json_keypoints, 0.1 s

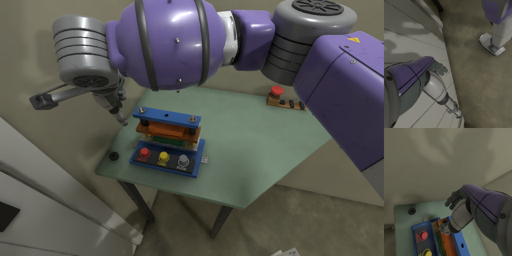R 503 97 1000, 4 -12 -99, 94 34 -1, 49, tips 15 14 125, 23 79 125, 6 78 125, -10 41 66. L -34 331 403, -62 17 -76, -78 -7 62, 96, tips 15 12 123, 21 -106 124, 4 -106 125, -13 -107 122. Base. Head -12 50. Camera 161 -16 1310, 63 -13 -77, -21 -98 0
{"right": {"points": [498.7, 111.7, 1119.0, 470.4, 85.7, 1000.1, 535.8, 109.1, 999.7], "thumb": [15.0, 14.0, 124.7], "index": [23.5, 78.8, 125.5], "middle": [6.0, 78.0, 125.4], "ring": [-10.0, 40.5, 65.9]}, "left": {"points": [40.1, 310.1, 495.2, -79.8, 326.9, 439.4, 11.0, 335.1, 367.6], "thumb": [15.1, 12.0, 123.1], "index": [21.1, -105.7, 124.2], "middle": [4.0, -106.3, 125.3], "ring": [-12.5, -106.9, 121.6]}, "base": [0.0, 0.0, 0.000], "head": [-0.207, 0.872]}

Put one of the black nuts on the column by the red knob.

{"right": {"points": [504.6, 132.8, 1075.5, 475.5, 114.9, 955.8, 539.0, 132.7, 955.9], "thumb": [15.0, 16.8, 124.7], "index": [23.3, 77.0, 125.5], "middle": [6.0, 77.0, 125.5], "ring": [-10.0, 39.5, 65.9]}, "left": {"points": [40.0, 309.9, 495.4, -79.8, 326.7, 439.5, 11.0, 334.9, 367.7]}}
